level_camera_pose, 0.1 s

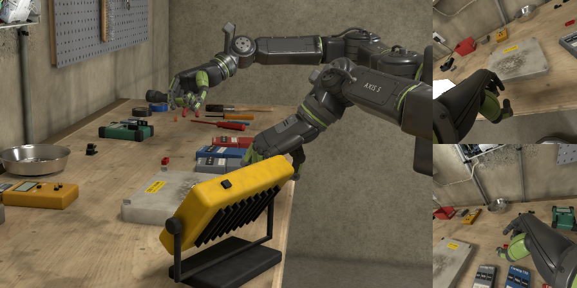R -70 265 1394, -16 63 -76, -98 1 21, 20, tips 15 22 125, 15 71 126, 7 44 74, -10 40 66, -21 39 60. L 104 337 1047, -2 98 17, 99 0 11, 12, tips 17 -28 106, 17 -66 108, 7 -43 73, -10 -41 62, -22 -40 57. Camera 397, 0 25 97, 100 -2 0
R483566598484563424402501521020t500500500i500500500m500500500r500500500l500500500 L526584512498598517599500511012t500500500i500500500m500500500r500500500l500500500

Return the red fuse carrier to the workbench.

R485563600484563424402501521020 L529576510498598517599500511012i501499500m500500501r500500501l500500501
